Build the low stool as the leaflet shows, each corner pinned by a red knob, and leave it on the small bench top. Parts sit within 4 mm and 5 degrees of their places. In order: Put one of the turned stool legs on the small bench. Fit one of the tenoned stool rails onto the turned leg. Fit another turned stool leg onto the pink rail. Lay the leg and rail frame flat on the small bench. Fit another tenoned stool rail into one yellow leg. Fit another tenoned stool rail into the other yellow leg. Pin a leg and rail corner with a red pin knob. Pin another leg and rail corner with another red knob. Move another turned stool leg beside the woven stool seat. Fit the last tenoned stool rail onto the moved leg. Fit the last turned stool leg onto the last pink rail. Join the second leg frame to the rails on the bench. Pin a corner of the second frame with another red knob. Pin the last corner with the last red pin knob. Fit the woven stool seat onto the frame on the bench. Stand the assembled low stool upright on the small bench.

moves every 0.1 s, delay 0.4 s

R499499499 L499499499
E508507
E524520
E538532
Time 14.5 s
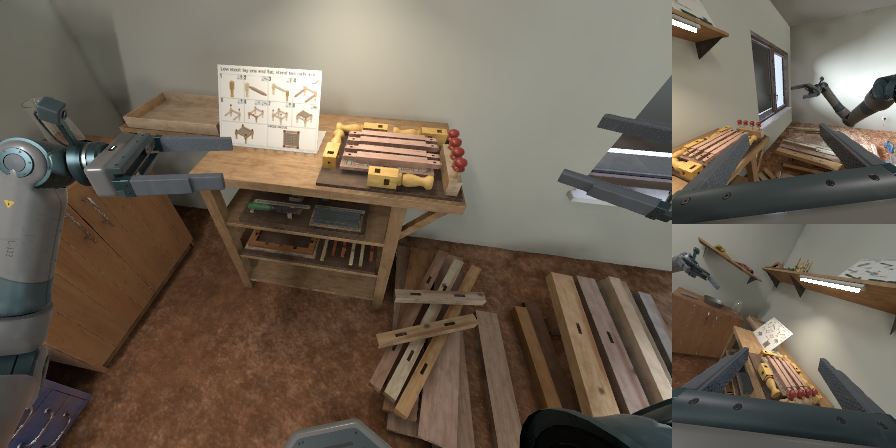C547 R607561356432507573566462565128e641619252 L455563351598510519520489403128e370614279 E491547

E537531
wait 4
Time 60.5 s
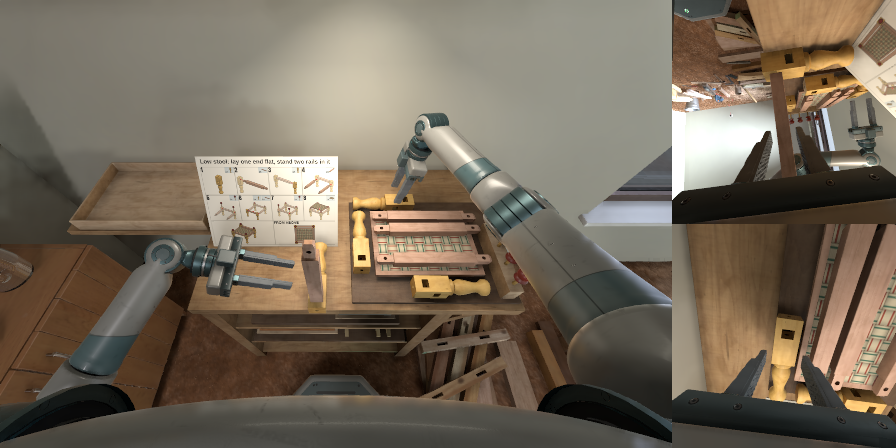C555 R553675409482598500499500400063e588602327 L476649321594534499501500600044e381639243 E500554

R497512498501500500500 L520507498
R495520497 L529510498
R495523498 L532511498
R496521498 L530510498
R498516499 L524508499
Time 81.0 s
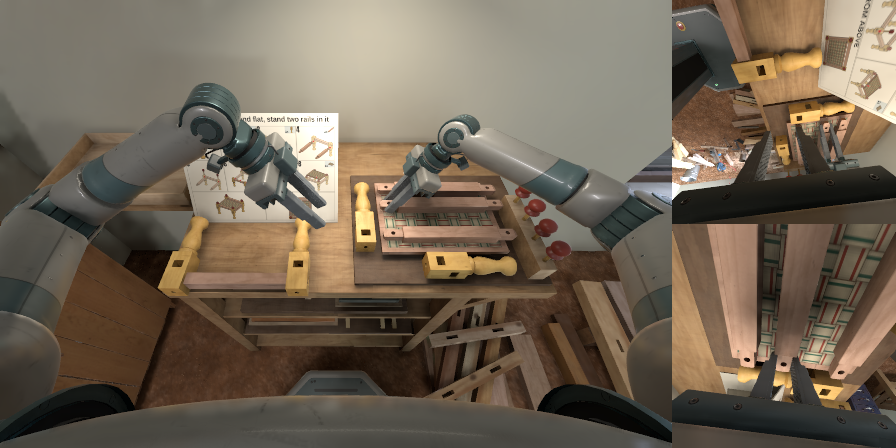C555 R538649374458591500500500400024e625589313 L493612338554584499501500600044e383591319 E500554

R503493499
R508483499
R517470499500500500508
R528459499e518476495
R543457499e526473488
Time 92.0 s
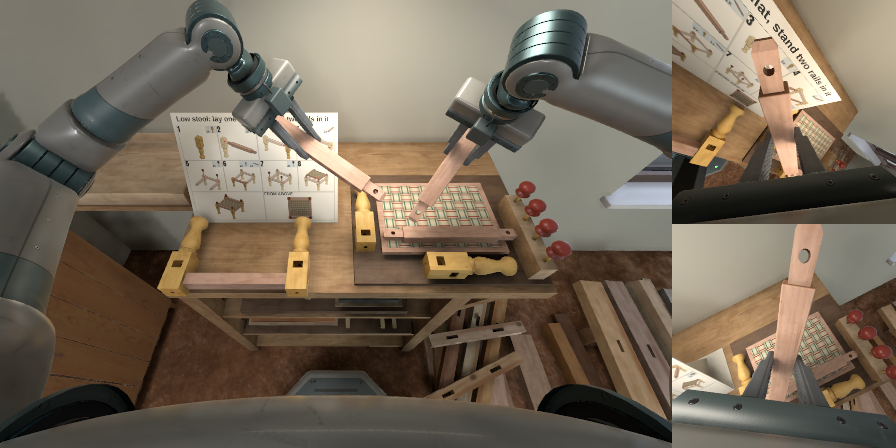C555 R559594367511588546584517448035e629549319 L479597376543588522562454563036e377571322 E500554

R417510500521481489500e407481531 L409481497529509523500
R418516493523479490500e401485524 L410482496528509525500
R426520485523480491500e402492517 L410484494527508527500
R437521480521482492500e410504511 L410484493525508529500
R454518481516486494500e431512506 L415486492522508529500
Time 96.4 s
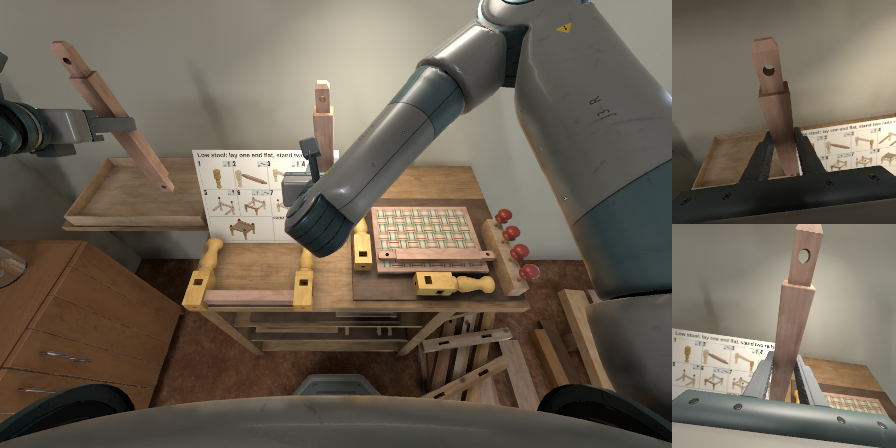C555 R495599365501542591600500499035e557528343 L391582375502554584600499499036e335551254 E500554

hold
hold
hold
hold
B495504500
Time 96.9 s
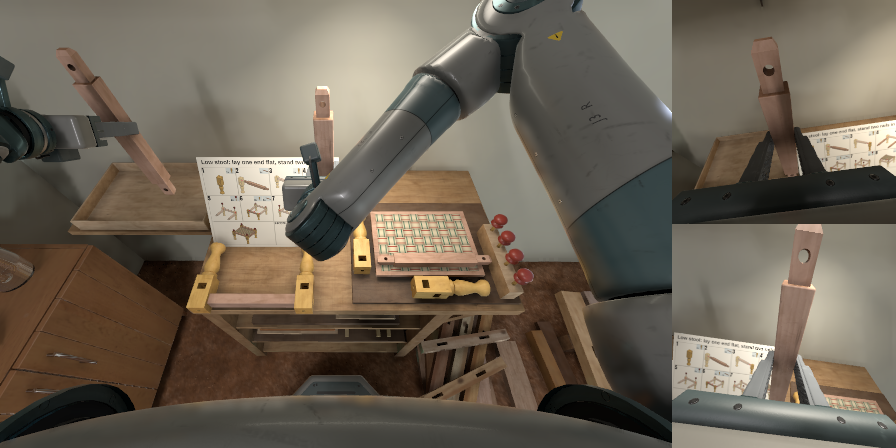C555 R495602365501542591600500499035e557531343 L391584375502554584600499499036e335552253 E500554

B485511500
B474519500
B464526500
B457531500
B453534500
B451535500
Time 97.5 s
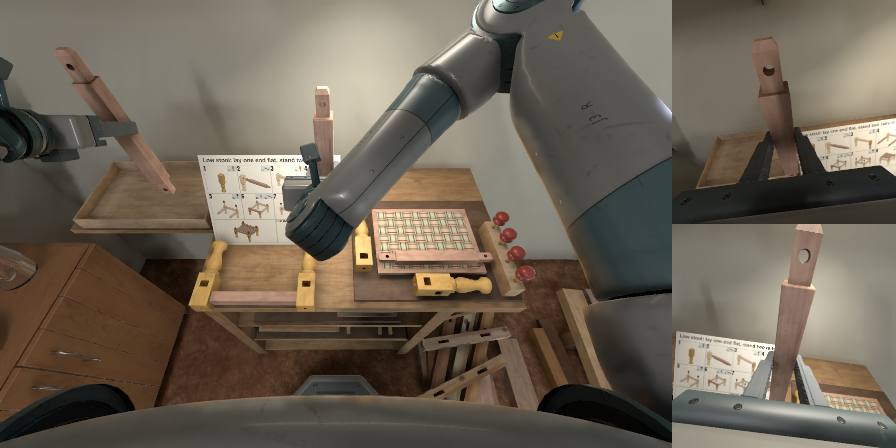C555 R495602364500543590600500499035e554531341 L390584374501555584600500499036e333552250 E500554

B453534499
B458531499
B464526500
L503498501 B472520500
B483512500
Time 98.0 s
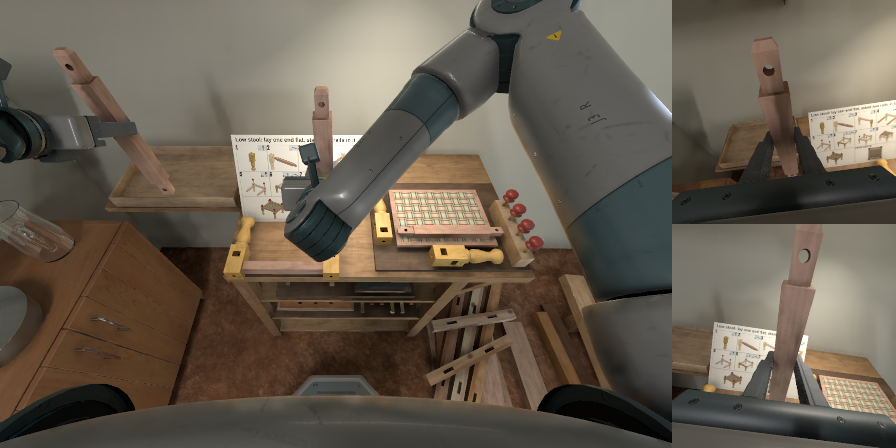C555 R495601365501542591600500499035e557531344 L391584375502554584600499499036e336552254 E500554

hold
hold
R503501503499499500500 L505500502 B500500500
R496501502495497499500 L509504501500501501500
R487501501489494497500 L514510498500502502500
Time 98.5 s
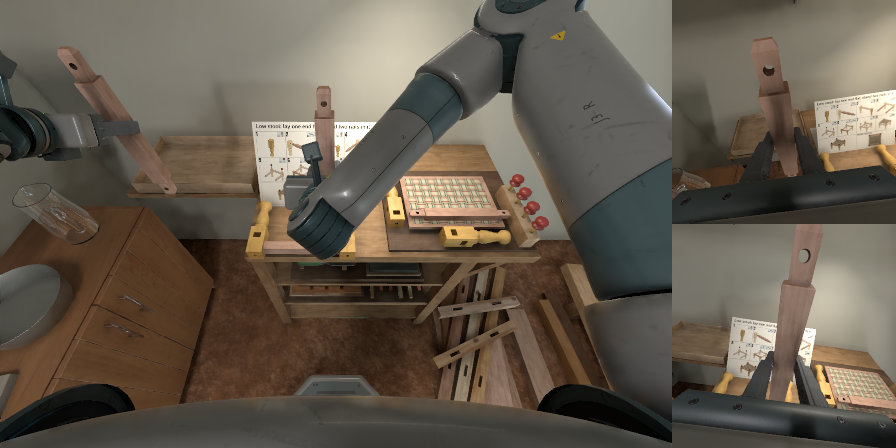C554 R496601366501542591600500499035e559531346 L391584376502554584600499498036e337553257 E500554

R479503506481489495500 L526522501500503502500
R476508513474485495500 L540535508500504502500
R477510517471479497500 L551547513500504500500
R480510517471474501500 L557553514499504499500
R485508513476470507500 L560554507498503498500
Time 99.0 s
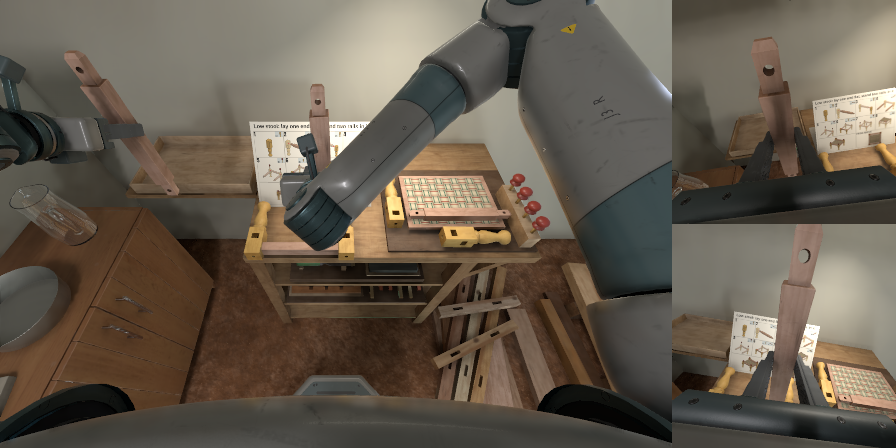C555 R492603367497552585600496505035e561528343 L395588376502555584600501497036e336555258 E500554

R490506508483467514500 L562553499498502498500
R496506505493468521500 L561551490499499498500
R501507504502471526500 L557549485500496500500
R505511505510479529500 L546543485501495500500
R507514506515486529500 L534538488502495501500
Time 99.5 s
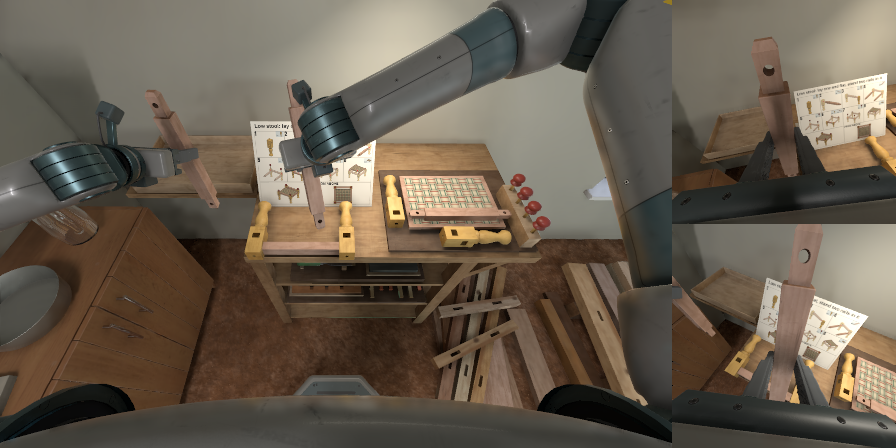C555 R483608372471579554591506540035e583525339 L417609380507556583600500492036e343572275 E500554

R507517505518494525500 L520530492
R507519505518501520500 L510521495501498500500
R507519505518507516500 L503514497
R510521506517514513500 L500509497
R518524507516523507500 L500505498
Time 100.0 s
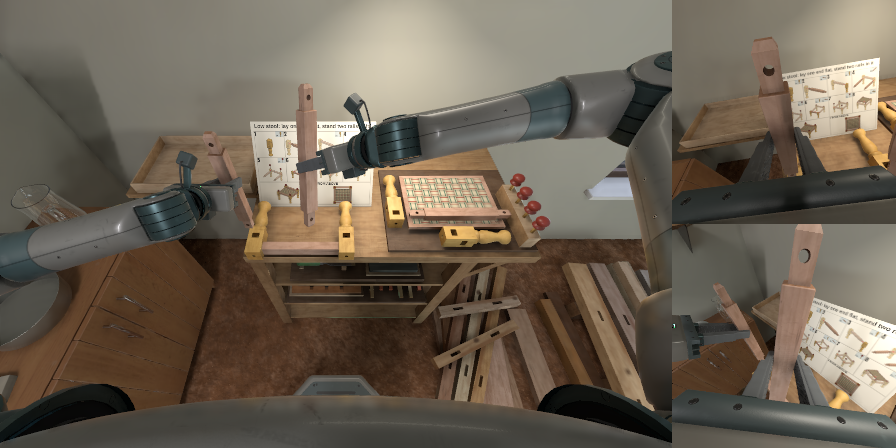C555 R483613376430554547568529567035e611555331 L434628376502555584600500498036e354592286 E500554

R527527506513531501500
R535526502508536494500
R541524496503538489500
R545521491498538485500
R544521488494535484500
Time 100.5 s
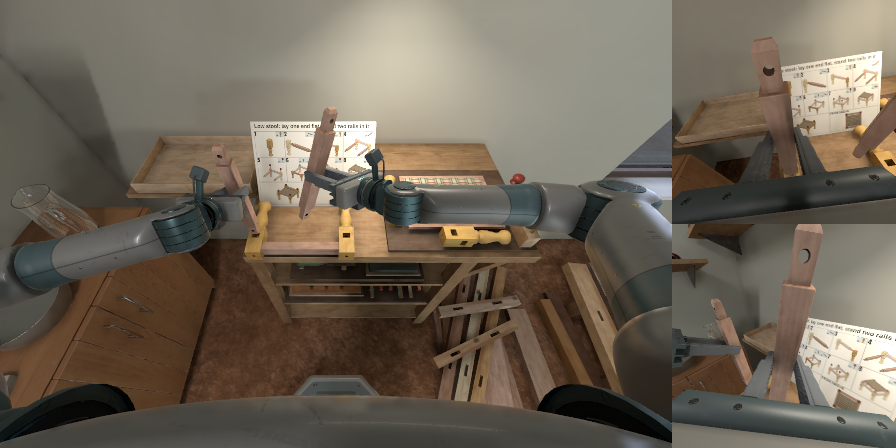C555 R488623380438530572578524558035e614596318 L435632375501555584600500498036e356595286 E500554

R540523487493530485500
R531524488494523488500
R520522491496514492500
R510518494
hold
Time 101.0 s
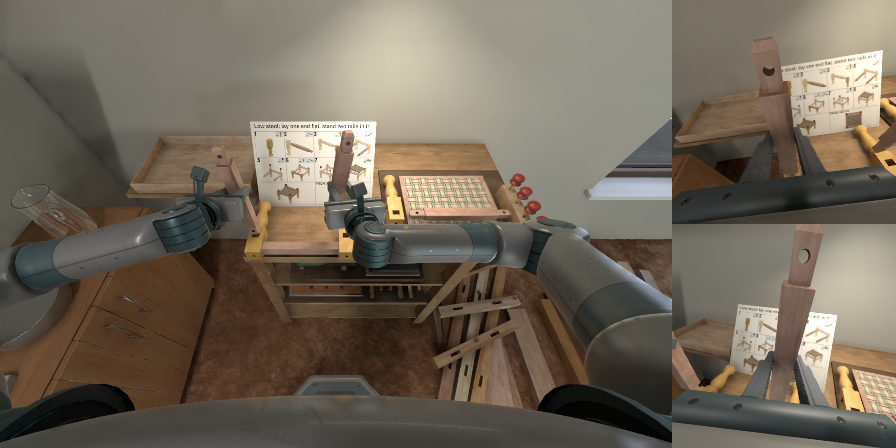C555 R505633377486539591599507512035e599611316 L435633375501555584600500498036e356595286 E500554

R502504498
hold
hold
hold
hold
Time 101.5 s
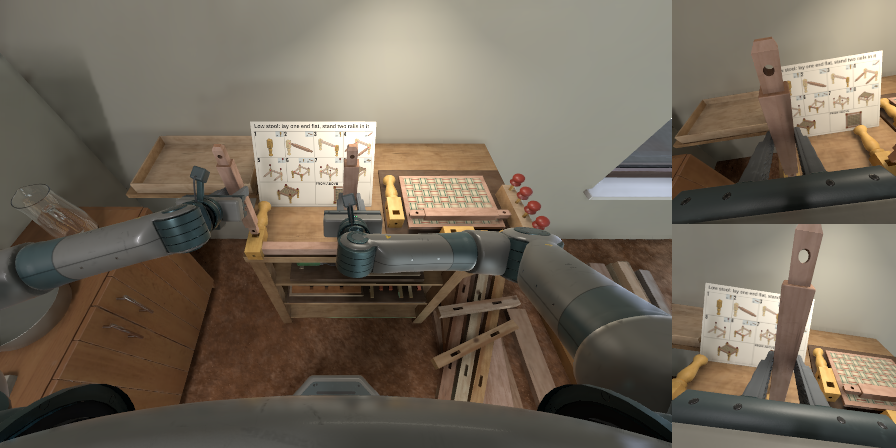C555 R510640376500543591600500499035e594615315 L435633375501555584600500498036e356595286 E500554

hold
R500505498 L500504498501500501500
R499512497501501500500 L500510497
R499518496 L500517497
R500522497 L500519498
R501523498 L501521498
R501523499 L501522498
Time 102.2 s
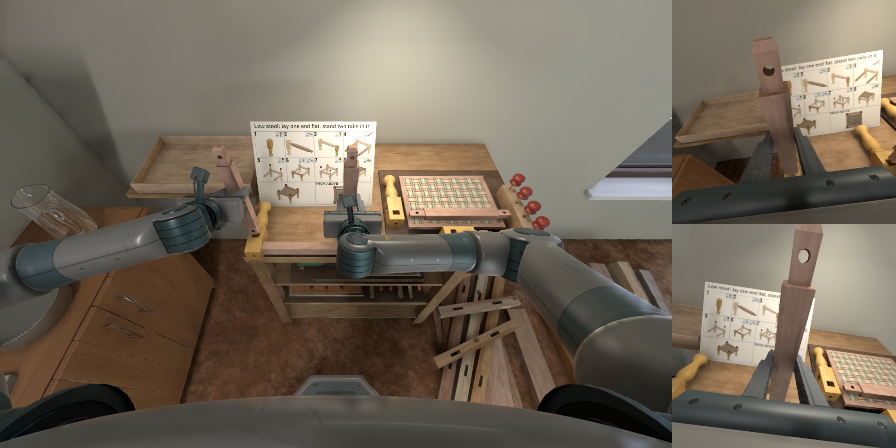C555 R510642375501542591600500499035e594616314 L435634375501555584600501499036e356596285 E500554

R501522498 L502520498
R501518498 L502517498
R501511498 L502513499
L502510499
hold
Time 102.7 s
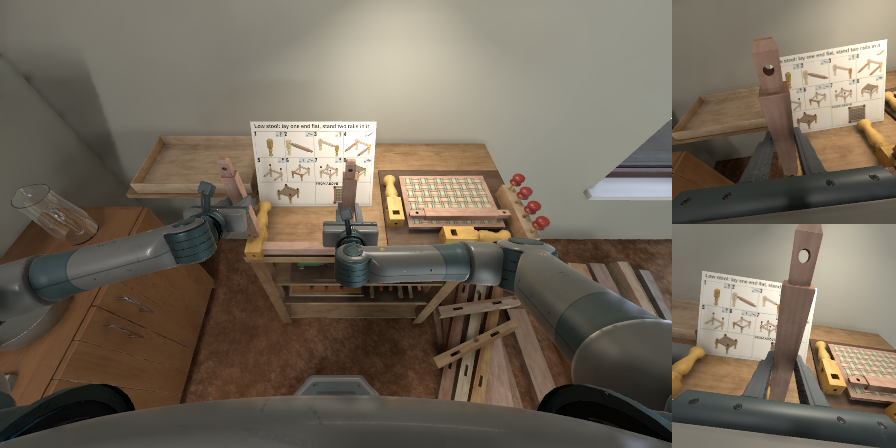C555 R510652375501542591600500499036e593620311 L435643375501554584600501498036e357600283 E500554

L502502498
hold
hold
R501500499500500500518 L502499499500500500518
hold
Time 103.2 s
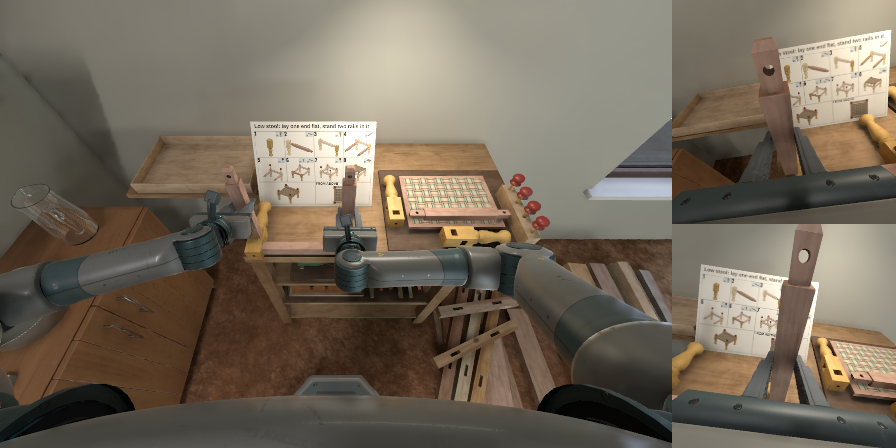C555 R510655375501542591600500499035e593621310 L435648375501554584600501499036e358602283 E500554

L501499499
R501499499
R501498497e501497503 L500498497
R501493486 L500492489
R503488473500500502500 L500487478501501499500
R511490461502503509500 L498484467501503493500
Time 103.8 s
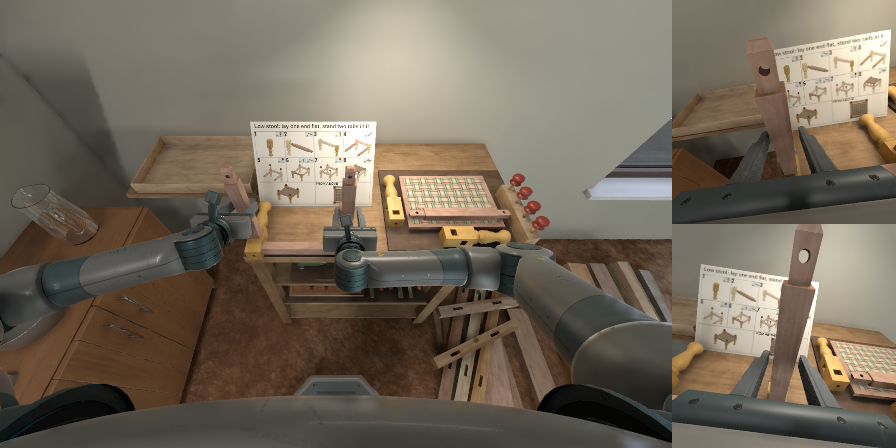C555 R510655375501542591600500499053e593621310 L435648375501554584600501499054e358602283 E500554

R522495457504506517500 L494487460502506486500
R532505465505510525500 L490496464503510479500
R538512476505513530500 L486506473504514475500e463457446
R537514489503513528500 L484513481504515477500e470460453
R531512497502512523500 L483515485502514482500e479468464
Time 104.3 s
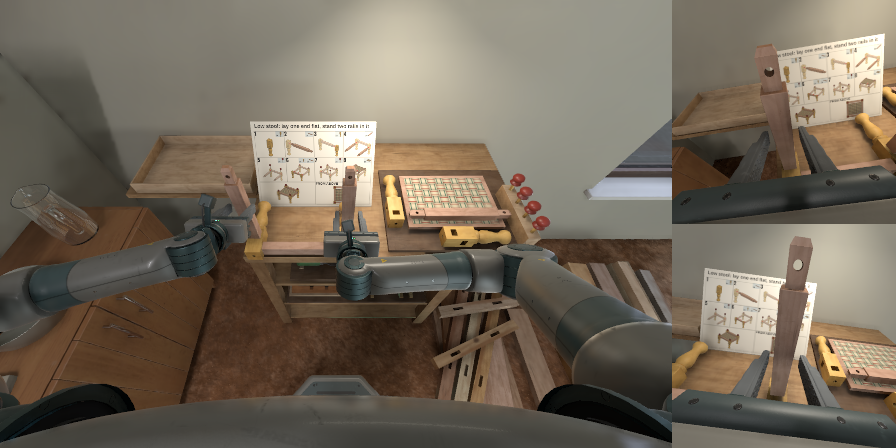C555 R511652366500541591600506497053e597624305 L434644368505554584600497497054e352598275 E500554

R526509502501510519500 L483514487501513487500
R523508503500509516500 L483512488501512489500
R523507503500509515500 L483511487501512491500
R520505503500508513500 L483509488501510495500
R517503503500507510500e508498494 L483505491500507499500
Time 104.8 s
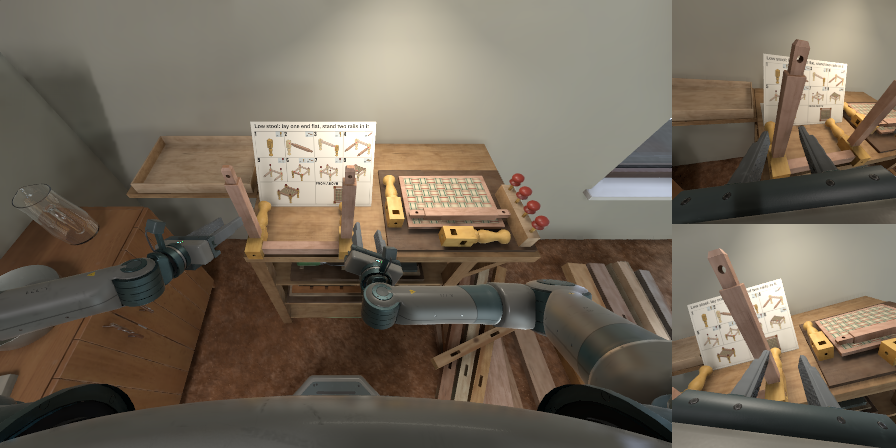C555 R525657360501537593589542482053e609629291 L428647359535543583592467479054e340583258 E500554

R514502504499506508500 L484501495500505502500
R513502505499506508500 L485499498500505503500
R513502505499506508500 L485498498501505504500
R513501504499505507500 L485497498501504504500e497493492
R513501504500505507500 L485497497501504504500e497493492
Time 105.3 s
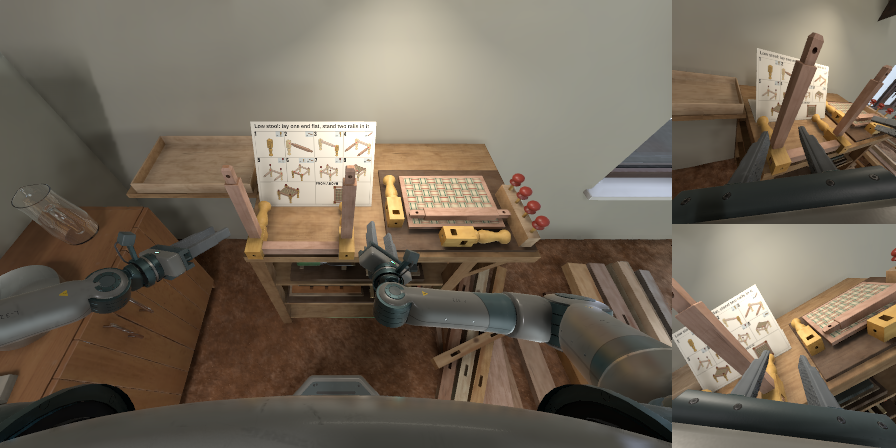C555 R533659361505538593577558472053e614629287 L421651355550539578585460466054e338580248 E500554

R513501504500505507500 L485497498501504504500e497491496
R513502504499506507500 L484499498500504504500
R516501507499508509500 L480495499501504505500
R524501512498511513500 L473487501502505506500
R531501517498514516500 L465480502503506507500
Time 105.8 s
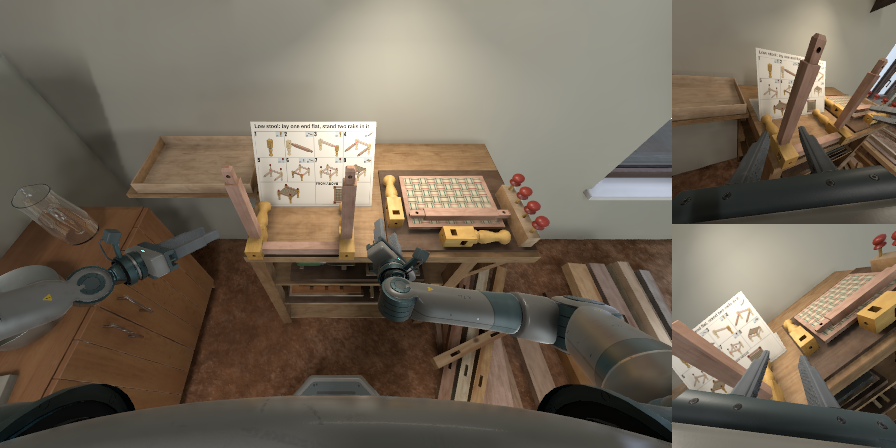C555 R538660364508539592568565466053e616629285 L414651355553541574584464460054e337578245 E500554

R538501520498517519500 L459475502504506506500
R547499526497521523500 L451468502506505504500
R557497532497525527500e514490500 L443462503508505502500
R565494537498528530500e516487501 L436458502510505499500
R569493538499529531500e516486500 L435461499512505497500
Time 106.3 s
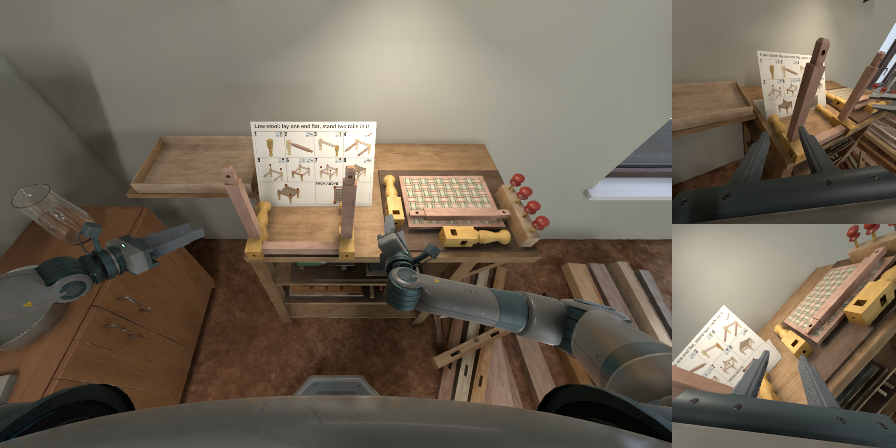C555 R547661368514544589550574456053e619628282 L403647356555543572584473453054e335563248 E500554

R573491537501529531500e517486498 L438472493513504496500
R575490534502529531500 L445484488512503497500
R577489531503529531500 L460493487510501498500
R577489529504529532500 L475498490507501499500
R578490526506528532500 L488500493504500500500
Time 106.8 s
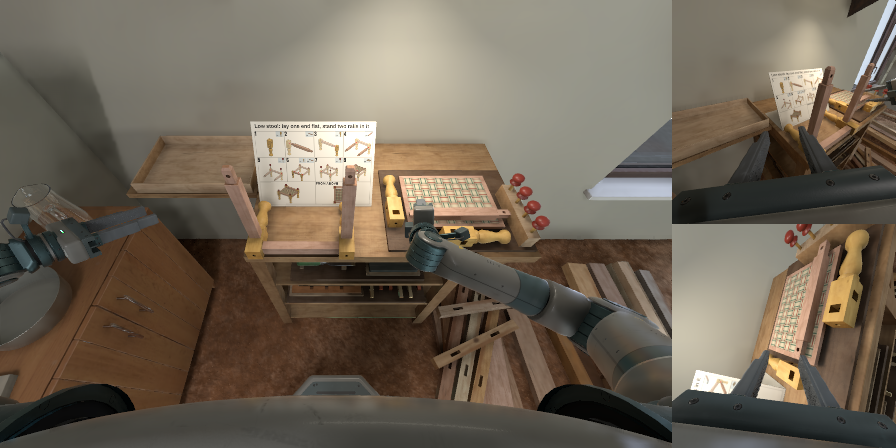C555 R571660383526555580498583444053e625623282 L377632357560534573580480444054e333552244 E500554

R577492523507528531500
R576493520508528531500
R575494518508528531500
R573496516509528531500e507494496 L501499499
R572497516509528531500
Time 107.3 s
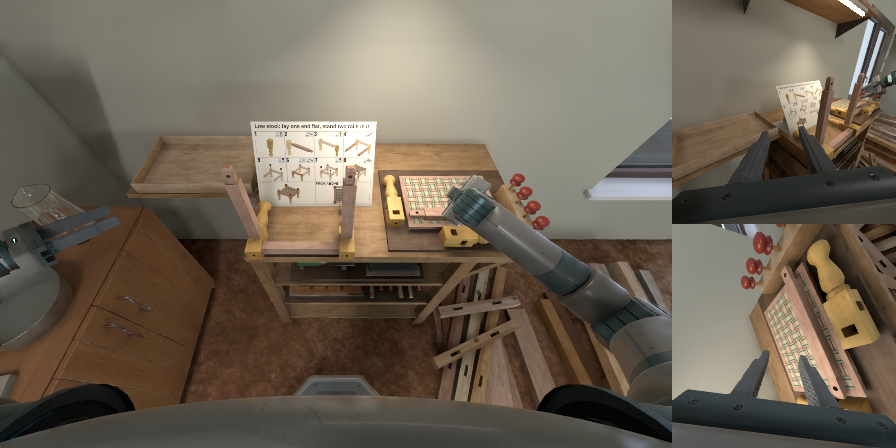C555 R603656396530564571441571461053e632618278 L364630353562524575578484440054e334553244 E500554

R570499515510528531500
R568500515510528530500
R564503515509526528500
R556505515508523524500
R540509514505515517500
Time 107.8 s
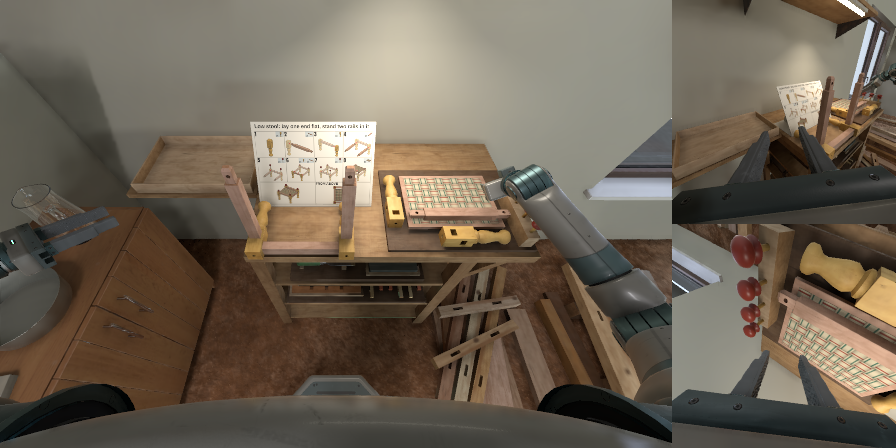C555 R634655404528569566407537500053e635616277 L363630353562524575579485440054e333553244 E500554

R523511513503508509500
R510508508
R503504504
hold
hold
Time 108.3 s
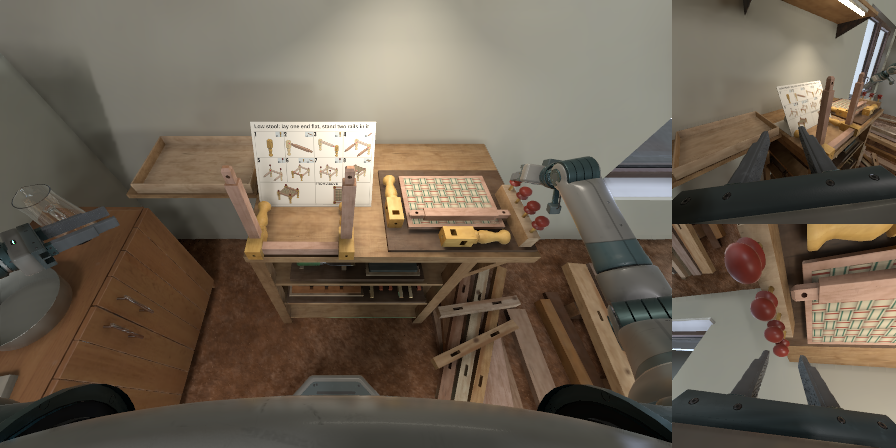C555 R657658411523571566406500534053e633615282 L363630353562524575579485440054e333553244 E500554

R501499499
hold
hold
R500499499 L500499500
hold
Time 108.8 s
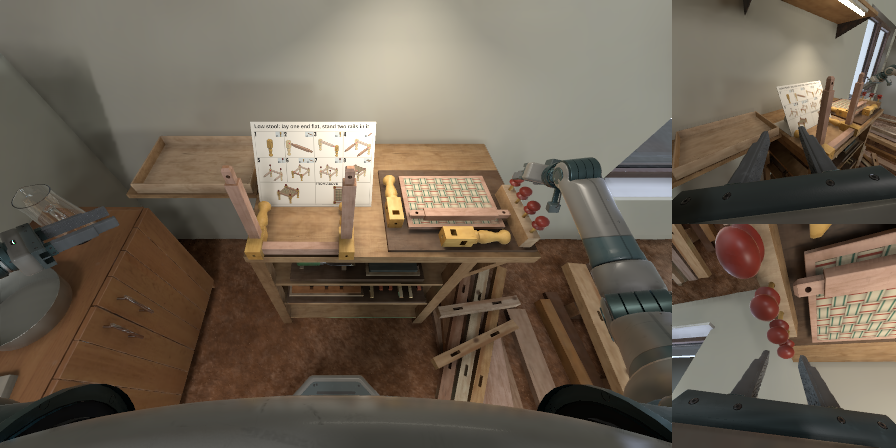C555 R658659412524571566406499534053e632615283 L363630353562524575579485440054e333553244 E500554

R500499499 L500499499
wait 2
R502506505
R503512512501500500500
R505519518
R507521521
R507520519
R506516515
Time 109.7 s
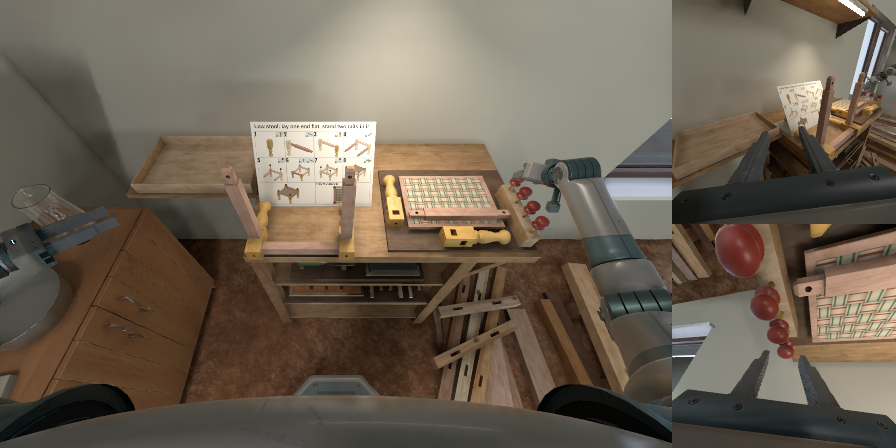C555 R658660413524571566406499534053e631615285 L363630353562524575579485440054e333553244 E500554

R504510508
hold
R501500500
R500499499500500500460
R500499499500500500460
